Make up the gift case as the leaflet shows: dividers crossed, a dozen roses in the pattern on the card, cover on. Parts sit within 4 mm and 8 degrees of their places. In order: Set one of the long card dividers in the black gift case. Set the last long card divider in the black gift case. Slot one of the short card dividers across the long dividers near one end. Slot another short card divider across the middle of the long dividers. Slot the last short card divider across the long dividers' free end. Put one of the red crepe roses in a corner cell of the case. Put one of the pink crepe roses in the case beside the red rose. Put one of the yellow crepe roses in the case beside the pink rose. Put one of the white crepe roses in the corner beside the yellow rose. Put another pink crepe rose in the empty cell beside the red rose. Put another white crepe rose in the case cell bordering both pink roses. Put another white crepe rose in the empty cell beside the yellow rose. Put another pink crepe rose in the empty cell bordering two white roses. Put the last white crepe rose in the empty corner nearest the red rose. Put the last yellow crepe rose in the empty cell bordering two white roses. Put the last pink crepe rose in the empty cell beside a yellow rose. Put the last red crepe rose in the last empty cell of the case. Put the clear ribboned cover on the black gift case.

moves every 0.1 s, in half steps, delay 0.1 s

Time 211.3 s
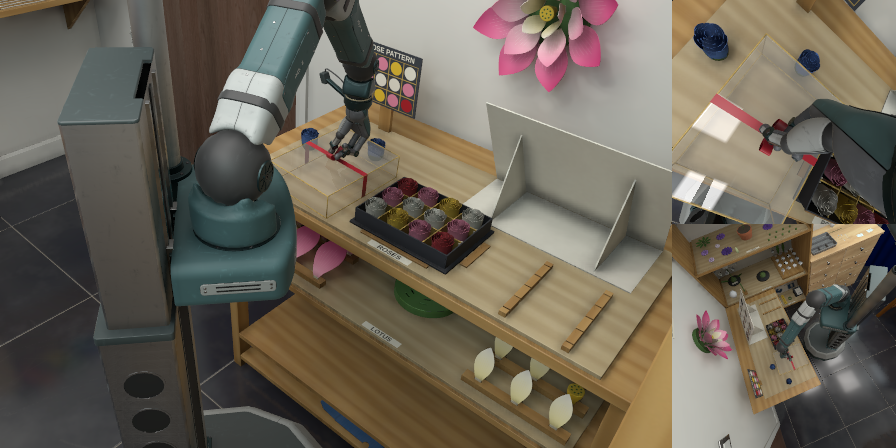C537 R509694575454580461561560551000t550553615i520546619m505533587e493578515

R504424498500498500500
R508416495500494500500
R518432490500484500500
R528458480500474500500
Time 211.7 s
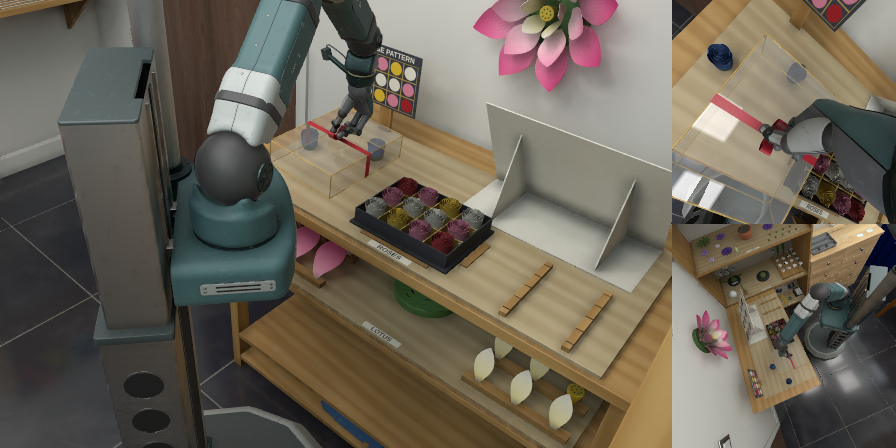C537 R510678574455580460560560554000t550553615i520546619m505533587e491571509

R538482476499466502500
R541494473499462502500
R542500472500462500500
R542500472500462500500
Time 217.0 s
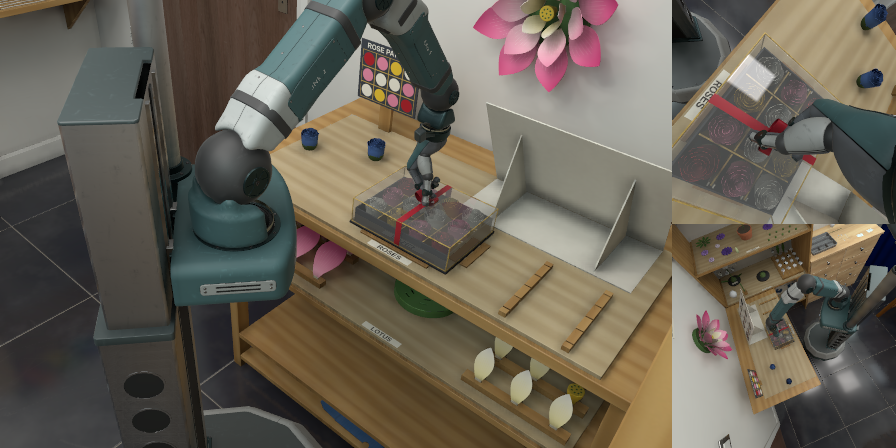C537 R562695539543580458449560561000t558535620i520546619m505533587e513575499

Rt507499497
Rt508500496
Rt507501496
Rt507501496
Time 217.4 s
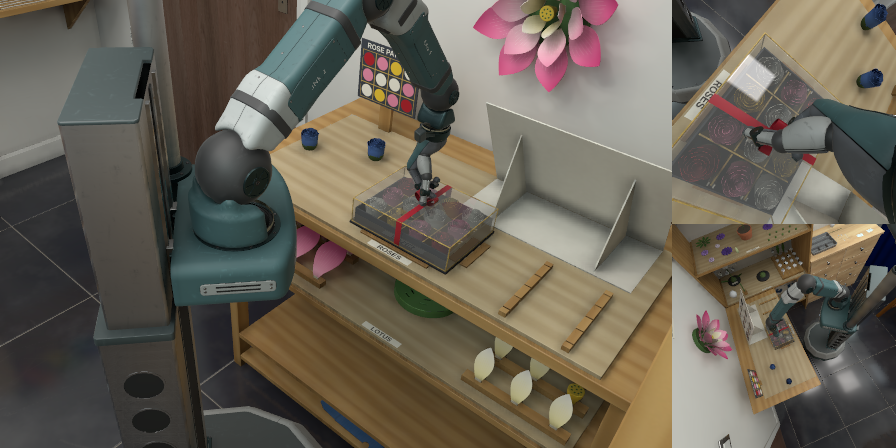C537 R562695539543580458449560561000t565534616i520546619m505533587e513575499

Rt506501497
R500498500t506501497
R502490501t505501497
R502476501t506501496
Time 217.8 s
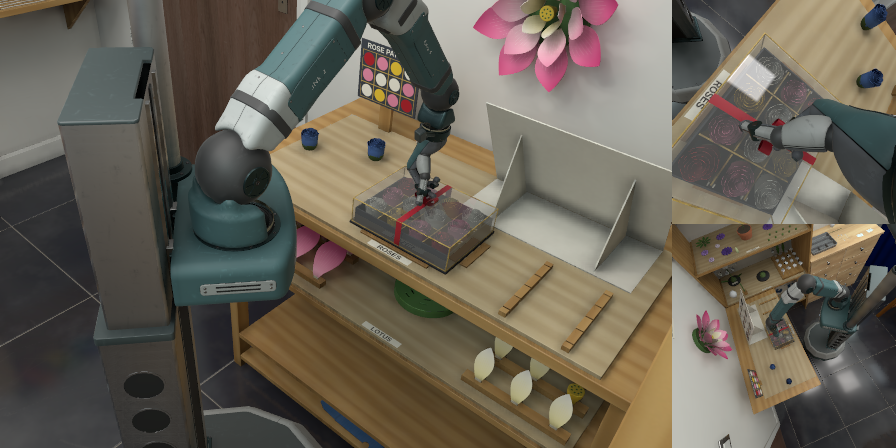C537 R562695539543580458449560561000t574535612i520546619m505533587e513575499

R500460500t504502497
R498446496t498501501
R485434482t496500503
R474426466
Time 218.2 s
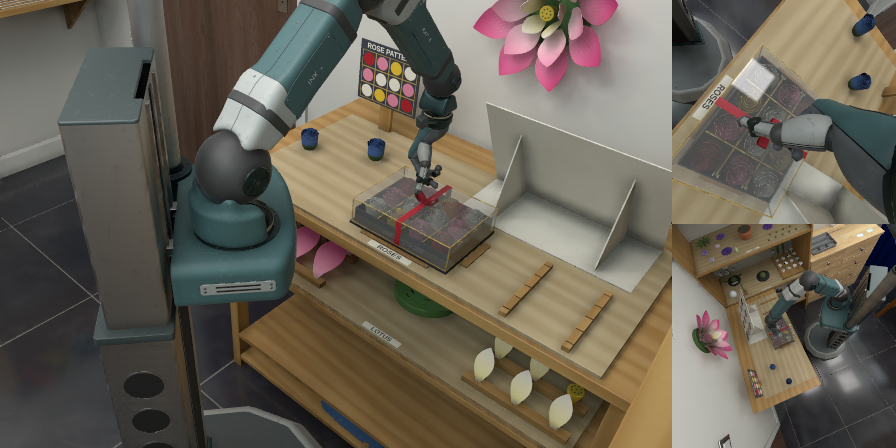C537 R562687539543580458449560561000t579536609i520546619m505533587e510571496

R464424455t498499502
R462430454500502500500
R470446464t499498501
R481464477t499498501
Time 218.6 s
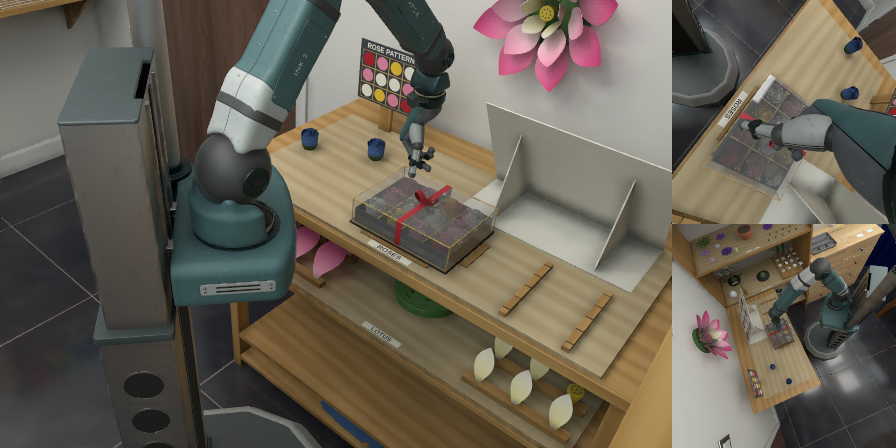C537 R554671530543580459449560562000t575535612i520546619m505533587e501559486

R493484489
Rt500499500
R500500500t500499500
hold
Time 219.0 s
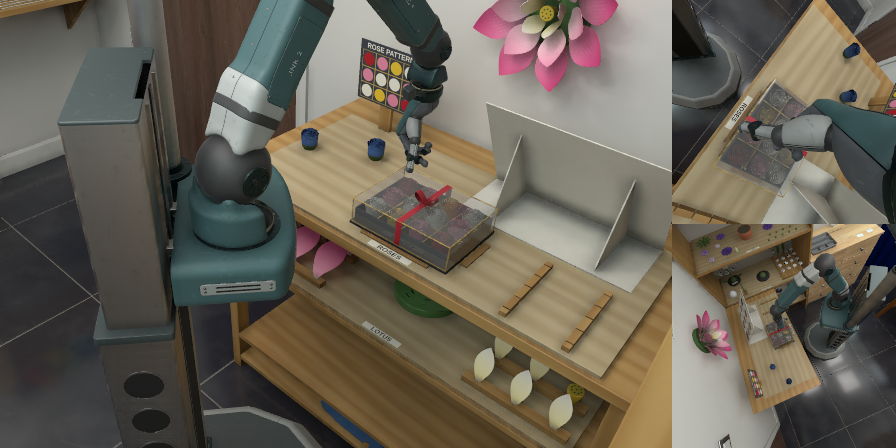C537 R553668527543580458449560562000t574533613i520546619m505533587e498556482

hold
hold
Rt500501500
hold
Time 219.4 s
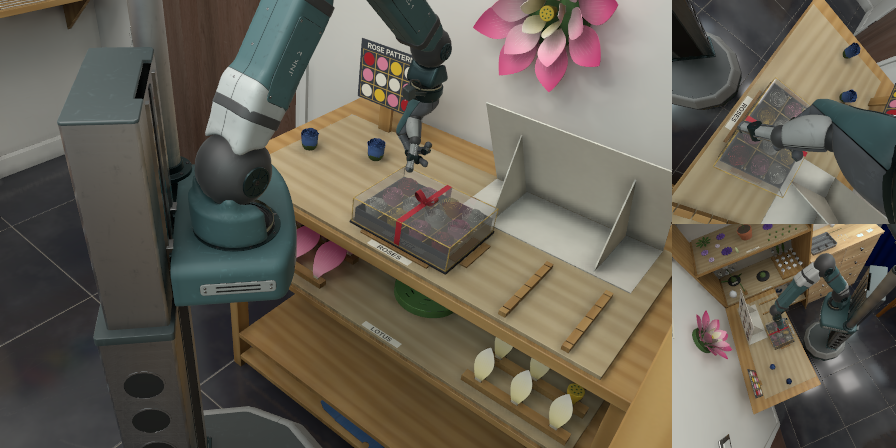C537 R553667528543580458449560562000t574533613i520546619m505533587e498556482

hold
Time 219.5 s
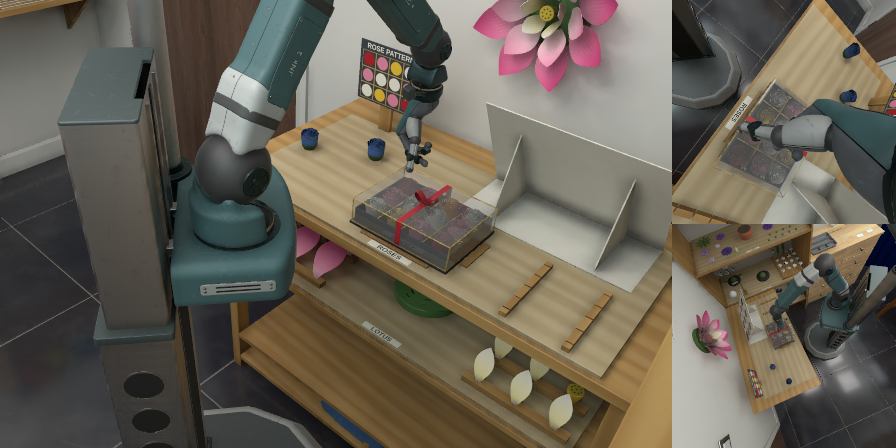C537 R553667528543580458449560562000t574533613i520546619m505533587e498556483

Rt500499500
Rt500499500
hold
hold
Rt500501500
hold
hold
Rt500499500
Rt500499500
hold
hold
Rt500501500
hold
hold
hold
Rt500499500
hold
hold
hold
Rt500501500
hold
hold
Rt500499500
Rt500499500
hold
hold
Rt500501500
hold
hold
hold
Rt500499500
hold
hold
hold
Rt500501500
hold
hold
hold
Rt500499500
hold
hold
hold
Rt500501500
hold
hold
Rt500499500
Rt500499500
hold
hold
Rt500501500
hold
hold
hold
Rt500499500
hold
hold
hold
Rt500501500
hold
hold
hold
Rt500499500
hold
hold
hold
Rt500501500
hold
hold
Rt500499500
Rt500499500
hold
hold
Rt500501500
hold
hold
hold
Rt500499500
hold
hold
hold
Rt500501500
hold
hold
Rt500499500
Rt500499500
hold
hold
Rt500501500
hold
hold
hold
Rt500499500
hold
hold
hold
Rt500501500
hold
hold
hold
Rt500499500
hold
hold
hold
Rt500501500
hold
hold
Rt500499500
Rt500499500
hold
hold
Rt500501500
hold
hold
hold
Rt500499500
hold
hold
hold
Rt500501500
hold
hold
hold
Rt500499500
hold
hold
hold
Rt500501500
hold
hold
Rt500499500
Rt500499500
hold
hold
Rt500501500
hold
hold
hold
Rt500499500
hold
hold
hold
Rt500501500
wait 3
Rt500499500
done
